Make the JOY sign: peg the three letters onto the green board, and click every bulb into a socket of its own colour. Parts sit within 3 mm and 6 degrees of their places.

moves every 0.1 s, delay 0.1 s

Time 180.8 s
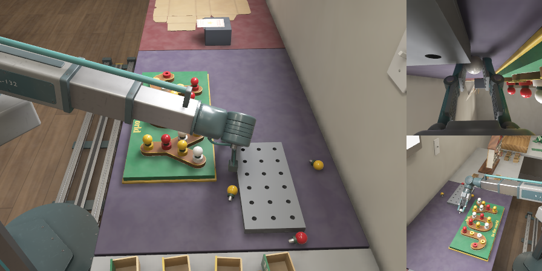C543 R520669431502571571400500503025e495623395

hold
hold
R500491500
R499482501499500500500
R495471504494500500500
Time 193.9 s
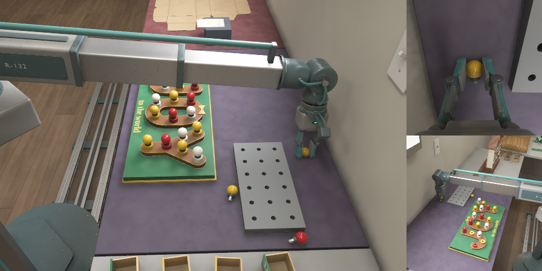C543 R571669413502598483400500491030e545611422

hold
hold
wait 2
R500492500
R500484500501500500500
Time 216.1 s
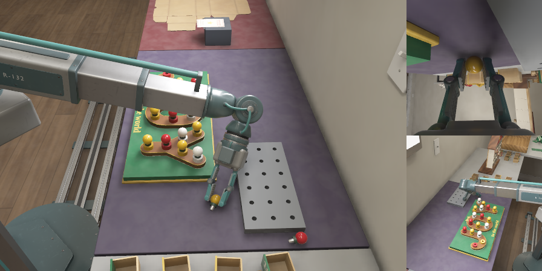C543 R507668373468571437589500455025e501623410

hold
hold
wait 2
R500492500
R500482501
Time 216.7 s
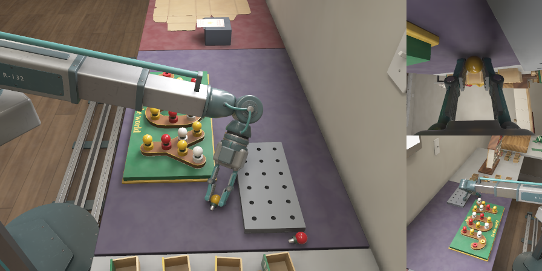C543 R507667373468571437589500455024e501623410

R498471505504499501500
R495464513508498501500
R489461526514496502500
R484462540517495502500
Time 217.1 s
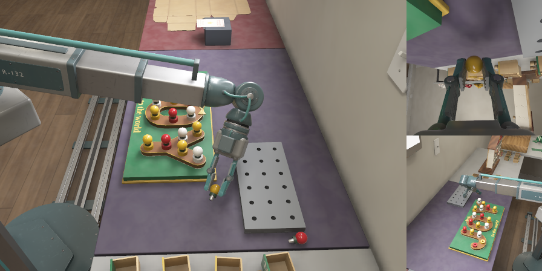C543 R505655378468577444590506458024e499611411

R479467550519494502500
R477472556520493502500
R476478559521493502500
R475482560521493501500
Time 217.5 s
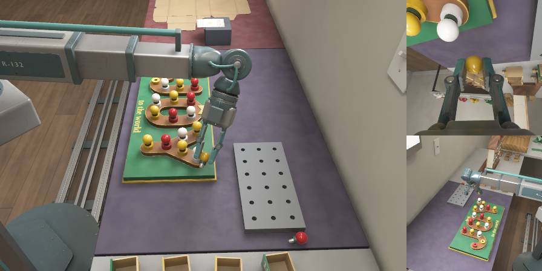C543 R498646395471586458593516467024e490597418

R475486561521493501500
R475488562521492500500
R474490562520492500500
R474492563520492499500
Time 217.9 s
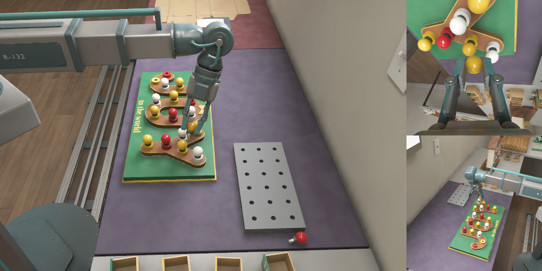C543 R489642416473594477595523480024e479589427

R474494563521492498500
R475495563521492498500
R475497563521492497500
R474498564520492497500
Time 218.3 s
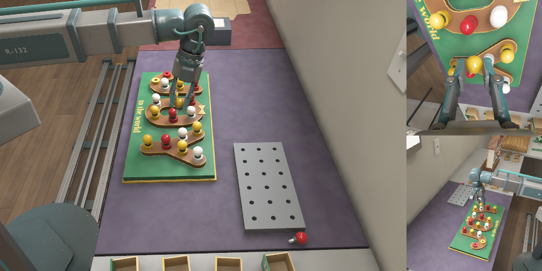C543 R479639440477597500597523497024e469586435

R474501564520492496500
R474502564520491496500
R474504563521491496500
R474506563521492495500
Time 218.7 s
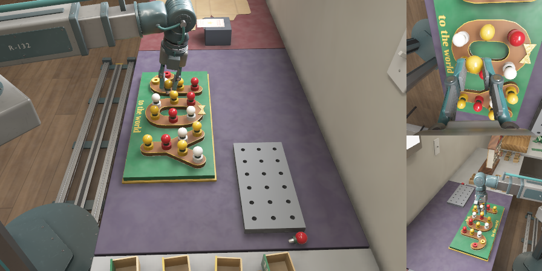C543 R470640461480596520598517512024e458586443

R475510563520492494500
R476513561520493494500
R478517556518493494500
R480520549517494494500
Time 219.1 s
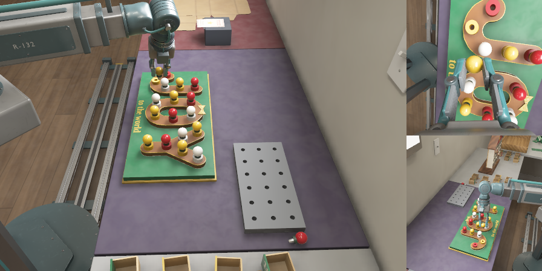C543 R462644479484591537597508523024e448592451

R486522536513495495500
R491522523509497496500
R496516511505498498500
hold
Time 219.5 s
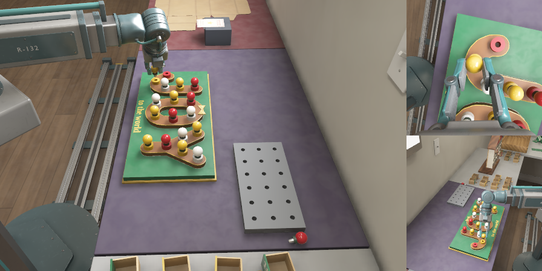C543 R458651489486587548596500528024e443600453

R500503501
hold
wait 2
R500502499
R501503499
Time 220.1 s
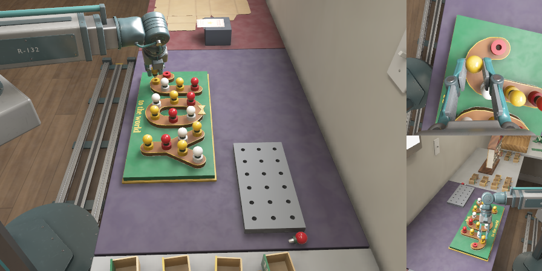C543 R458651490486586548596500528024e443600453

R501505499
R501507500
R500509500
R499510500
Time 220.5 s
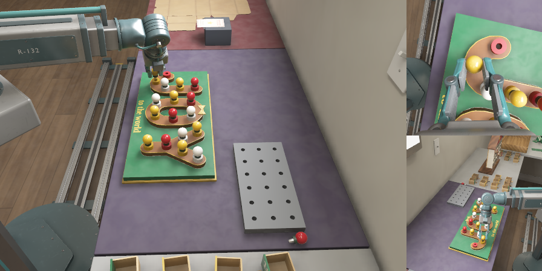C543 R458653489486586548596500528024e443602453

R499511500
R499512501
R500511502
R500511502
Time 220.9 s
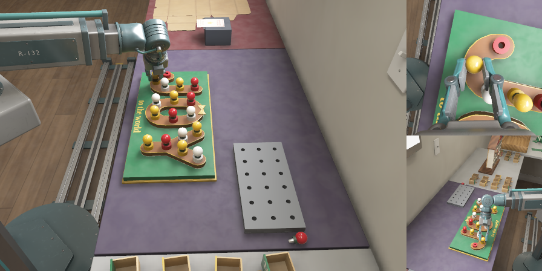C543 R458656489486586549596500528024e443605453

R500511502
hold
R500508501
R500504501
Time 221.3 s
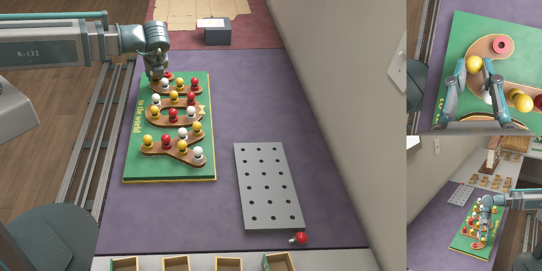C543 R458656489486586550596500528024e443605453

R500501500
R500498500
hold
hold
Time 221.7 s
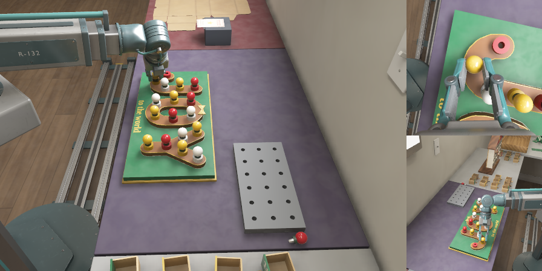C543 R458656489486586548596500528024e443604453

hold
hold
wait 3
R500501500500500500515
hold
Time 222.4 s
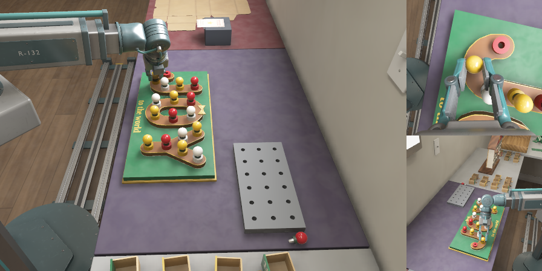C543 R458656489486586548596500528024e443604453

hold
hold
hold
hold
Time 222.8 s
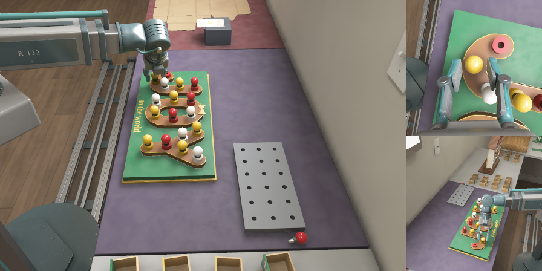C543 R458656489486586548596500528039e443604453

R500492499
R501483498
R506474490499500500500
R513473480498500499500
R523476466496501499500
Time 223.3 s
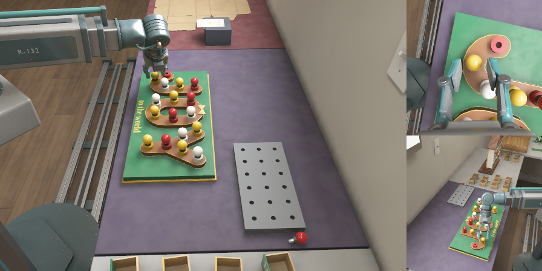C543 R460649487486587547596500528039e444598451

R530482454495501499516
R534488447494501499500
R536493443494501499500
R537497443494501499500
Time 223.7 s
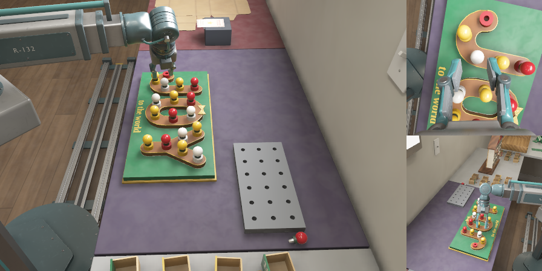C543 R469644472488589543596500527041e453593441

R537499442494501499500
R537500443494501499500
R537501442493501499500
R537502443493501499500
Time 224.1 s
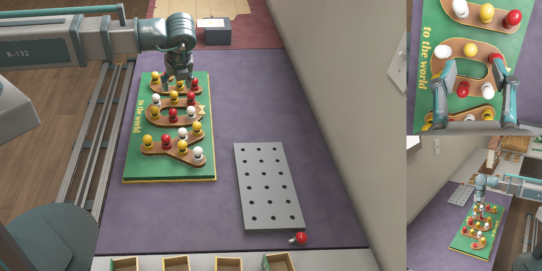C543 R482643453489592537597501526055e465591428

R537503443493501499500
R537504443494501498500
R537504443494501498500
R537505442494501498500
